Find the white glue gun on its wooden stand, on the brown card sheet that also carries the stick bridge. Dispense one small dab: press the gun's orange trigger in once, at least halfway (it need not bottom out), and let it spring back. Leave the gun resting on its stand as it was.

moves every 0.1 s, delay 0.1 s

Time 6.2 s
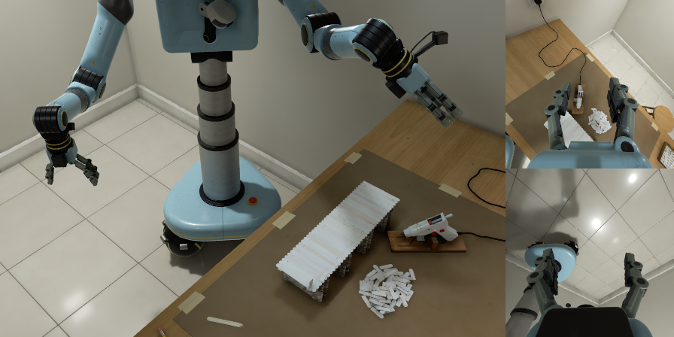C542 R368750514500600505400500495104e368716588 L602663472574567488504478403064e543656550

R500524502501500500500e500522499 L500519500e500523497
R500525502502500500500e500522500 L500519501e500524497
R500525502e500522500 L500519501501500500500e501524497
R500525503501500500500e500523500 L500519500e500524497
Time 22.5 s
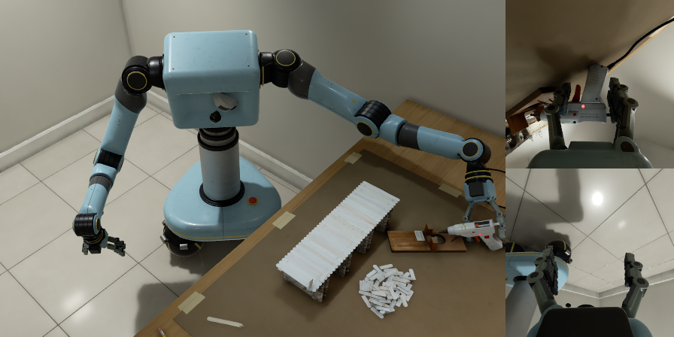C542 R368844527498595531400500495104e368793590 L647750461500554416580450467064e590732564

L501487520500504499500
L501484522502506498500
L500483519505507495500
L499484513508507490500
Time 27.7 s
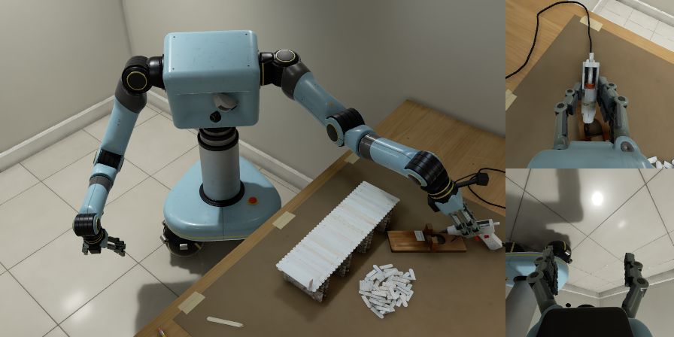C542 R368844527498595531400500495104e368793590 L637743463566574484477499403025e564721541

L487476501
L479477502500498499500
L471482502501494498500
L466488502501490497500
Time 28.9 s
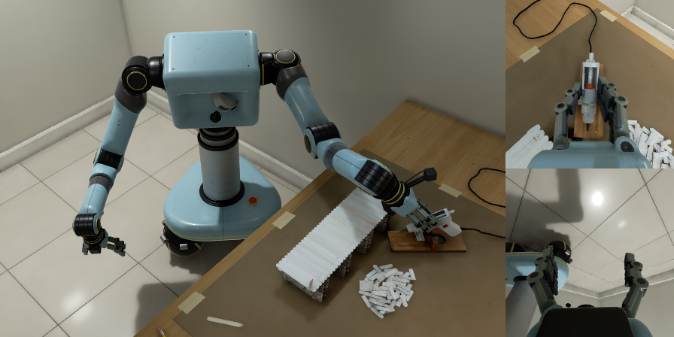C542 R368844527498595531400500495104e368793590 L609741465574567503503501400025e548730535

L498508500
L499505500
hold
L499500501
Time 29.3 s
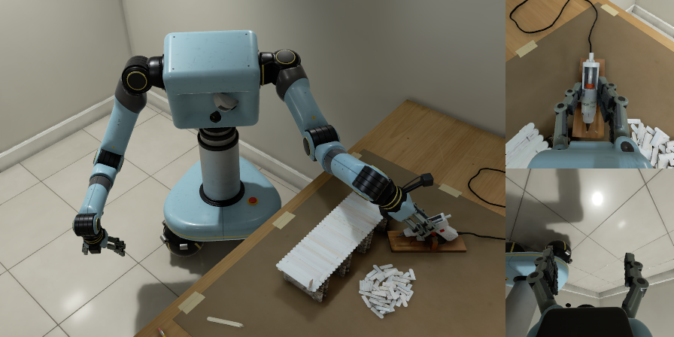C542 R368844527498595531400500495104e368793590 L609744465574567503503501400025e547732535

hold
hold
hold
L500499500500500500540
hold
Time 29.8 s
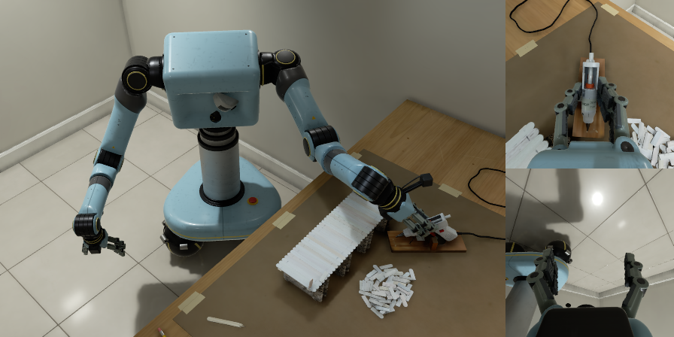C542 R368844527498595531400500495104e368793590 L609744465574567503503501400025e547732535

hold
hold
hold
hold
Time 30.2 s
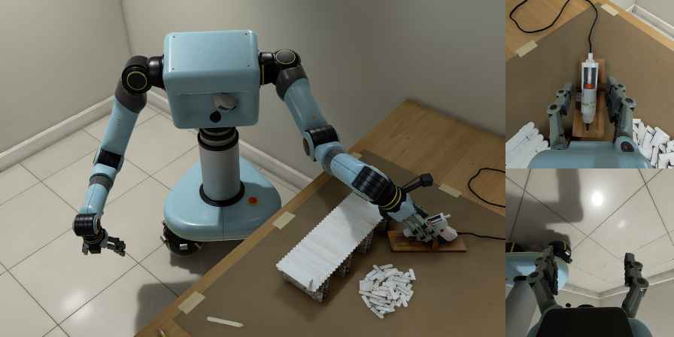C542 R368844527498595531400500495104e368793590 L609744465574567503503501400065e547732535

L499496501
L498489501
L495482500
L493477501
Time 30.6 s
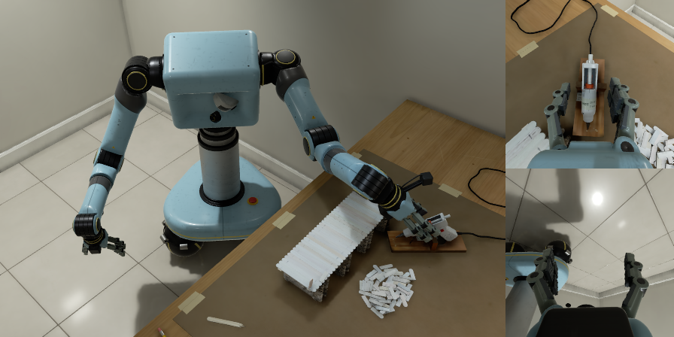C542 R368844527498595531400500495104e368793590 L608741465574567503503500400065e547730535

L493472501
L492469500
L492468500
L492471501
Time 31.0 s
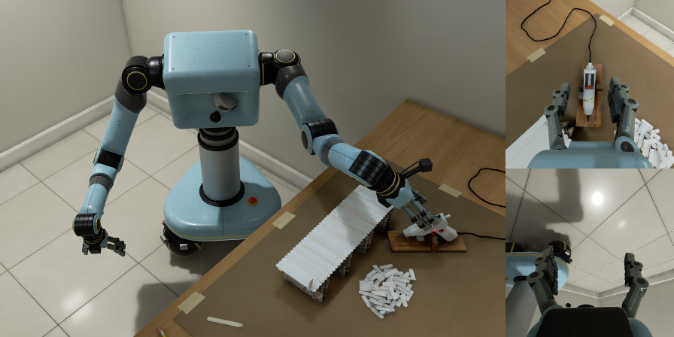C542 R368844527498595531400500495104e368793590 L605729465574567503503501400065e545721533

L493474501
L494477500
L496483501
L498492501
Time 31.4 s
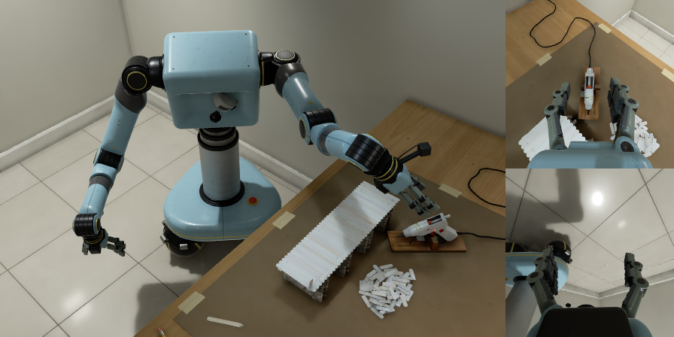C542 R368844527498595531400500495104e368793590 L602718465574567503503501400065e543712533

hold
hold
hold
hold
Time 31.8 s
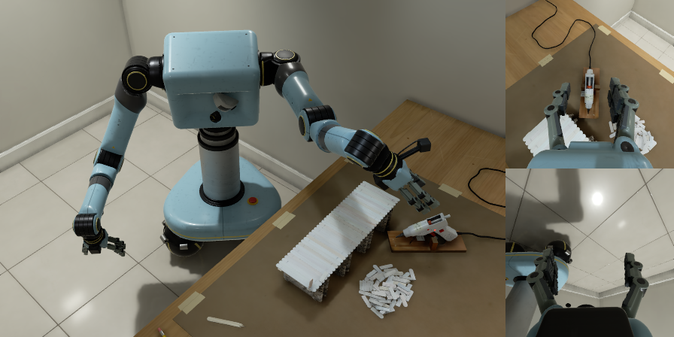C542 R368844527498595531400500495104e368793590 L602717465574568503503501400065e543712533

hold
hold
hold
hold
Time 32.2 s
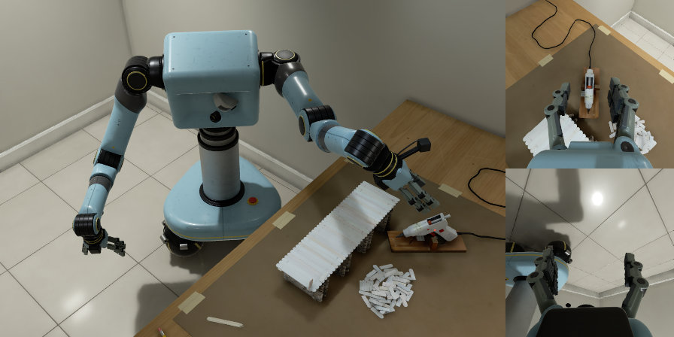C542 R368844527498595531400500495104e368793590 L602717465574568503503501400065e543712533

hold
hold
hold
hold
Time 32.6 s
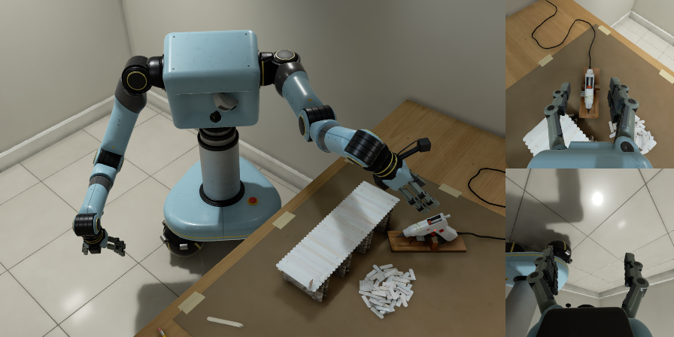C542 R368844527498595531400500495104e368793590 L602717465574568503503501400065e543712533

done
